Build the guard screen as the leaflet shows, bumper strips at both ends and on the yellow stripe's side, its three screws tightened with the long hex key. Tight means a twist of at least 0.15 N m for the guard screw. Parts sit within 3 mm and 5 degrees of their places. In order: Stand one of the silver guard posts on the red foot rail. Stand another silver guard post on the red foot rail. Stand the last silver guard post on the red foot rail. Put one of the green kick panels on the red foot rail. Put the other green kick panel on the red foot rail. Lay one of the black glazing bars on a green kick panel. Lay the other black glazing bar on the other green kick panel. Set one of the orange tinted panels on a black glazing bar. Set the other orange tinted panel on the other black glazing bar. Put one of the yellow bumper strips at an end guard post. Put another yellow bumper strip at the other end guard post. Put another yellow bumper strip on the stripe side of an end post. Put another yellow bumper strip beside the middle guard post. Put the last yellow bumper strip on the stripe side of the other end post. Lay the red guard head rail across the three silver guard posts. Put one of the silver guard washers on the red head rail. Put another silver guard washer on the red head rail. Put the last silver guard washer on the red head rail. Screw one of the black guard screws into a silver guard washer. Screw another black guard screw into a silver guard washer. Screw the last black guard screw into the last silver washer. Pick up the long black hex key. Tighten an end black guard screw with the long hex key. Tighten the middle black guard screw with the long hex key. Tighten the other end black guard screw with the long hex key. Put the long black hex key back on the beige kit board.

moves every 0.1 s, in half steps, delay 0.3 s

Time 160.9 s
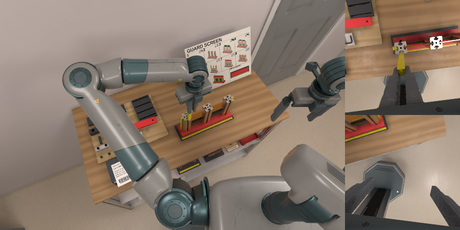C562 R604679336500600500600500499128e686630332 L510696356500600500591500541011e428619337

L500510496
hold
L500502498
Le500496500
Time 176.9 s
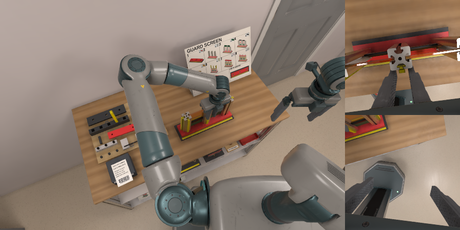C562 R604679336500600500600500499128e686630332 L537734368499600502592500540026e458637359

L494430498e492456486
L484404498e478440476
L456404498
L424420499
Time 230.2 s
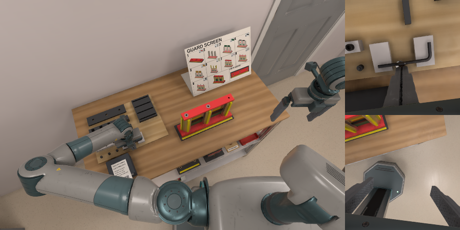C562 R603679336500600500600500499128e686630332 L435768338500600500591500541002e387661280

L506498496
L502490498
L500480500500500500524
L494474508
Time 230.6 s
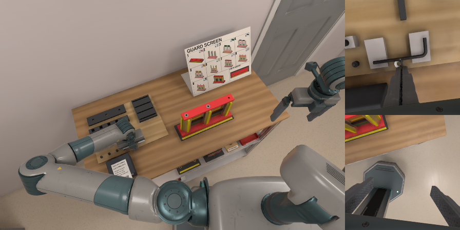C562 R603679336500600500600500499128e686630332 L437768337500600500591500541002e387661280

L492478514
L492486512
hold
hold
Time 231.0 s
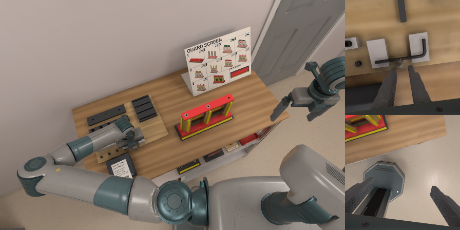C562 R603679336500600500600500499128e686630332 L437765338500600500591500541026e387660279

hold
hold
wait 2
L502498498500500500481
hold
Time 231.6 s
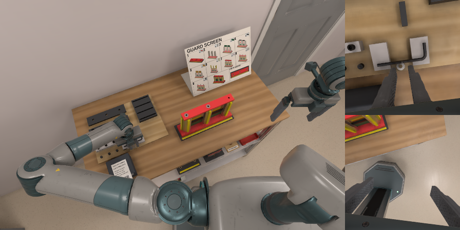C562 R603679336500600500600500499128e686630332 L436764339500600500591500541026e387660279

hold
hold
L500504498
L496516498
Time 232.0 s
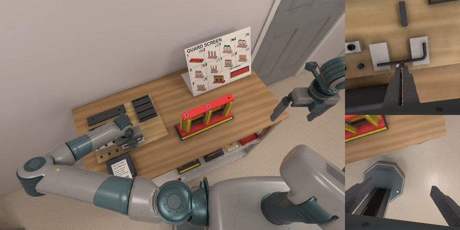C562 R603679336500600500600500499128e686630332 L436764339500600500591500541004e387660279

L496522500
L498520500
L500512500
L500504498
L504500496
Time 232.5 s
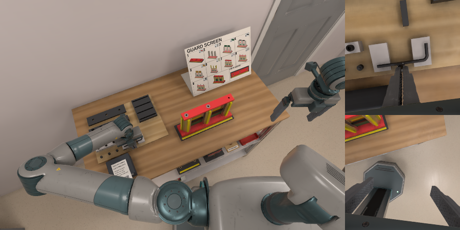C562 R603679336500600500600500499128e686630332 L435767339500600500591500541004e387661280

L508500494
L512500494
L514500492
L514500494
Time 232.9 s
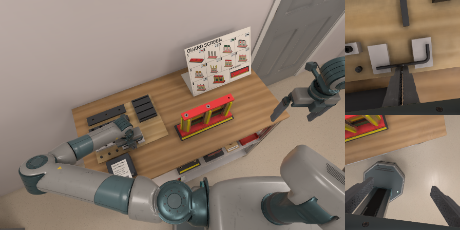C562 R603679336500600500600500499128e686630332 L435768339500600500591500541004e387661281

L510500494
L506496496
L502490496
L498482500500500498522
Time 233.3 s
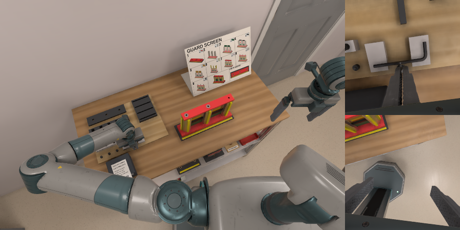C562 R603679336500600500600500499128e686630332 L437768339500600500591500541004e387661282

L492480502
L492484504
hold
hold
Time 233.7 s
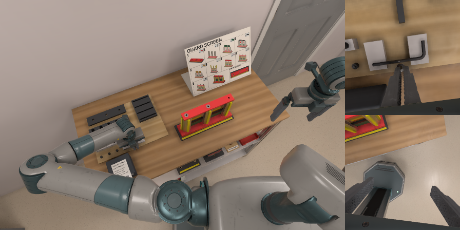C562 R603679336500600500600500499128e686630332 L437767338500600500591500540022e387661281

hold
hold
hold
L500504500502500502500
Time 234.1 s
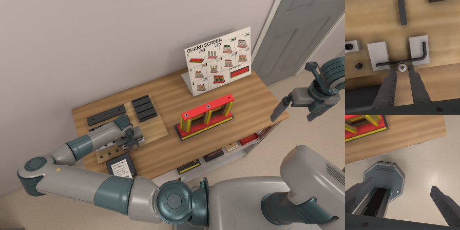C562 R603679336500600500600500499128e686630332 L436765339501600500591499540026e387661280

L500512500
L500518500
L500516500
hold
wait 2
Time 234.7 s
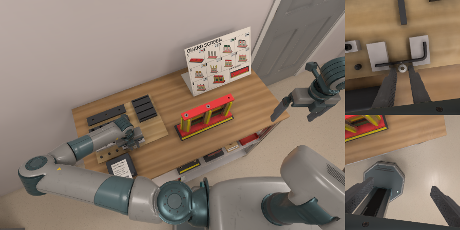C562 R603679336500600500600500499128e686630332 L436767339500600500592500540026e387661281

L500500500500498500488
hold
hold
hold
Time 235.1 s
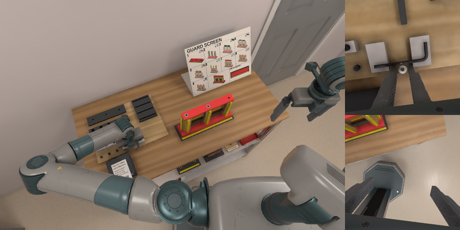C562 R603679336500600500600500499128e686630332 L436768339500600500592500540026e387661281

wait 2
L502498498
L502488498
L502476498
L502464498
L502464496
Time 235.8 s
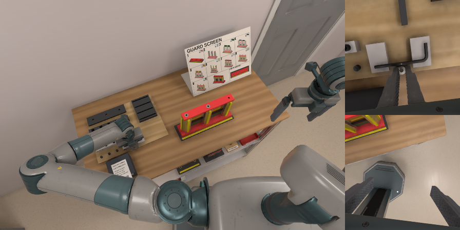C562 R603679336500600500600500499128e686630332 L436768339500600500591500541014e387661281

L502474496
hold
hold
hold
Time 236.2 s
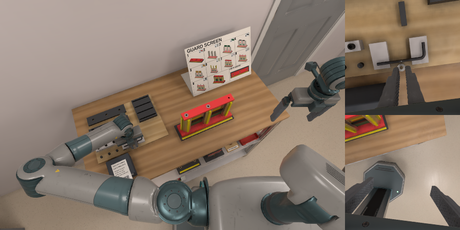C562 R603679336500600500600500499128e686630332 L436763339500600500591500541014e387660279

hold
L500508500500500502512
L498518500
L500528500
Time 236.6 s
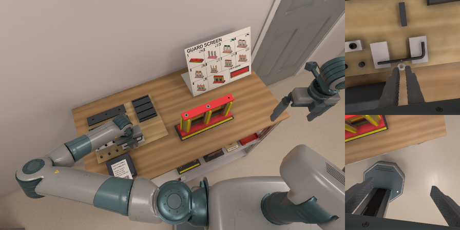C562 R603679336500600500600500499128e686630332 L436762339500600500591500541014e387660278

L500530500
L502524500
L502514500502502500500
L502506498
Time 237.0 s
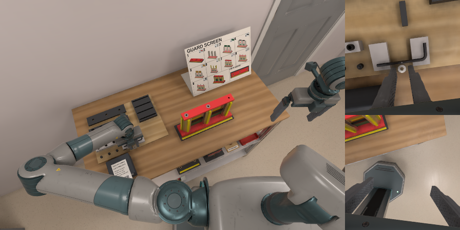C562 R603679336500600500600500499128e686630332 L436766339499600500591501541026e387661280

hold
hold
hold
L500498498500500500488
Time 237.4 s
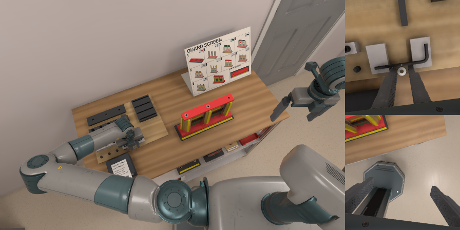C562 R603679336500600500600500499128e686630332 L436769339499600501591500540026e387661281

hold
hold
hold
hold
L502498498
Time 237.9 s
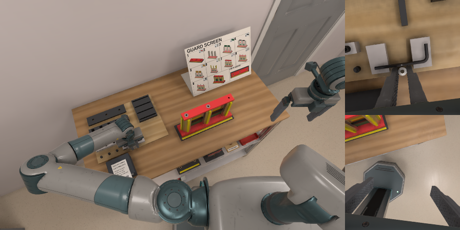C562 R603679336500600500600500499128e686630332 L436769339500600501591500540019e387661281

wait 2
L502486498
L502472498
L502462498
L502460498
L502472498
hold
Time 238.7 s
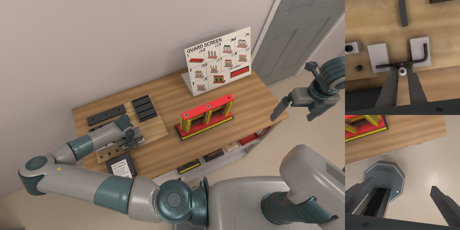C562 R603679336500600500600500499128e686630332 L436766339500600501591500540019e387661280

hold
hold
L500482498
L500462498
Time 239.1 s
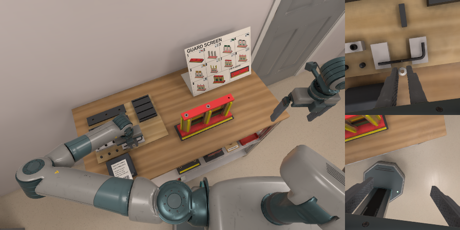C562 R603679336500600500600500499128e686630332 L436762339500600501591500540019e387660278

L502426498
L504400498
L504380498
L508374500
L530380510498500500500
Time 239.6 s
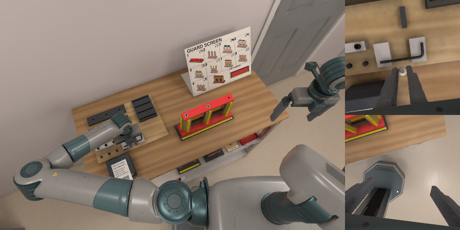C562 R603679336500600500600500499128e686630332 L436756339500600501591500540019e386660276

Re500504502 L556394520e508468558
L586424531e517458596
L606450537e529452622
L618472541e539456636
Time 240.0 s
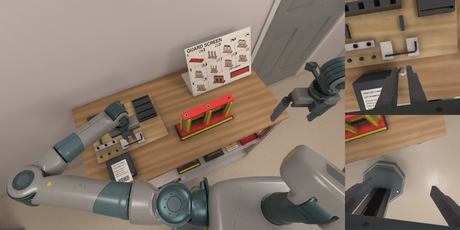C562 R603679336500600500600500499128e686630332 L437734340500600501591500540019e386657272

L622480543e549460638
L624484541e559462636
L624484541e571462634
L622484541e575464626
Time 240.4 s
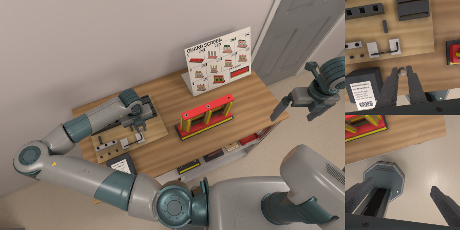C562 R603679336500600500600500499128e686630332 L454724346499600500591501540019e390649292

L622484543e585468621
L622484543e591472615
L622484543e595476607
L622484543e601476599
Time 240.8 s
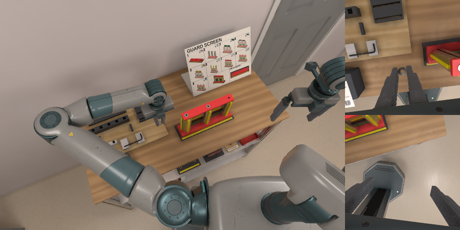C562 R603679336500600500600500499128e686631332 L476721354499600500591501540019e402642316

L620484541
L620484541
L620482543
L620484543
